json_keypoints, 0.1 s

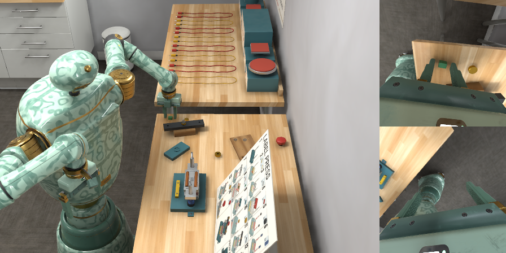R 359 -278 1143, 0 0 -100, 0 -100 0, 110. L 63 561 821, 0 0 -100, 92 39 0, 38. Base. Camera 1171 -887 2147, -45 65 -61, 84 55 -3
{"right": {"points": [358.8, -277.5, 1262.8, 358.7, -212.5, 1142.8, 358.8, -342.5, 1142.8]}, "left": {"points": [63.2, 561.5, 941.0, 89.5, 572.3, 820.9, 36.3, 549.9, 821.1]}, "base": [0.0, 0.0, 0.000]}

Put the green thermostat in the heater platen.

{"right": {"points": [359.4, -277.6, 1262.9, 359.3, -212.6, 1142.9, 359.3, -342.6, 1142.9]}, "left": {"points": [63.5, 560.8, 940.9, 89.9, 572.1, 820.9, 36.8, 549.8, 820.9]}, "base": [0.0, -0.1, 0.000]}
